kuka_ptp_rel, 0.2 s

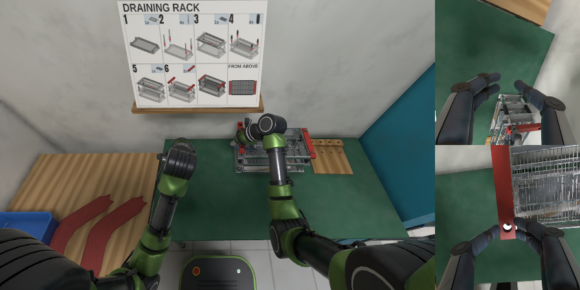R joints -5 13 103 39 -96 102, 584 -110 1009, 25 1 -97, 0 -100 -1, 21, tips 0 -19 145, 12 19 146, -12 18 146. L joints -23 -5 131 -27 -78 -153, 487 121 1064, 26 4 -96, 95 16 26, 22, tips 0 20 145, 12 -19 146, -12 -19 146. Torso joints 721. Base. Head 0 55. Camera 106 0 1716, 57 0 -82, 0 -100 0

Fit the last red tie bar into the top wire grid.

R: PTP_REL {A1 0.32, A2 -0.05, A3 -0.62, A4 0.42, A5 -0.37, A6 -1.01}
R: GRIP(5.3)
